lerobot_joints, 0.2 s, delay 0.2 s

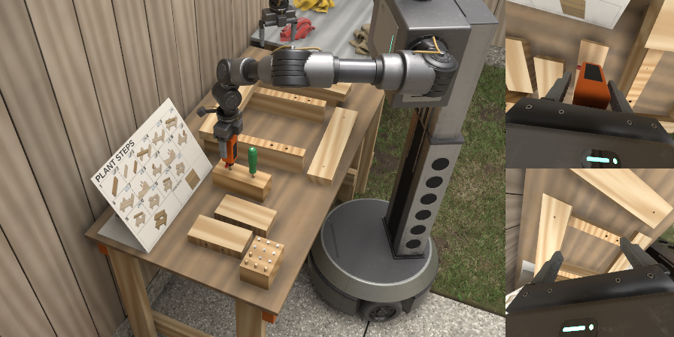R joints 120 43 -119 127 -71 13 68, 431 -289 312, 0 0 -100, -97 -23 0, 106. L joints 97 5 -128 67 -58 21 -53, 619 130 173, 0 0 -100, -48 -88 0, 66. Torso joints 803. Base. Camera 607 1426 1338, -4 -71 -70, -100 5 0
{"right_j1.pos": 119.8, "right_j2.pos": 42.6, "right_j3.pos": -118.6, "right_j4.pos": 127.4, "right_j5.pos": -71.0, "right_j6.pos": 12.5, "right_j7.pos": 68.0, "right_grip.pos": 96, "left_j1.pos": 97.5, "left_j2.pos": 4.8, "left_j3.pos": -127.6, "left_j4.pos": 67.2, "left_j5.pos": -57.9, "left_j6.pos": 20.5, "left_j7.pos": -52.6, "left_grip.pos": 60, "t1.pos": 803.2, "forward.pos": 0.0, "left.pos": 0.0, "turn_left.pos": 0.0}

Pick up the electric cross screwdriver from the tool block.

{"right_j1.pos": 119.8, "right_j2.pos": 42.7, "right_j3.pos": -118.6, "right_j4.pos": 127.5, "right_j5.pos": -71.1, "right_j6.pos": 12.5, "right_j7.pos": 68.0, "right_grip.pos": 96, "left_j1.pos": 95.5, "left_j2.pos": 4.4, "left_j3.pos": -128.2, "left_j4.pos": 65.9, "left_j5.pos": -56.9, "left_j6.pos": 19.5, "left_j7.pos": -52.9, "left_grip.pos": 60, "t1.pos": 803.2, "forward.pos": 0.0, "left.pos": 0.0, "turn_left.pos": 0.0}
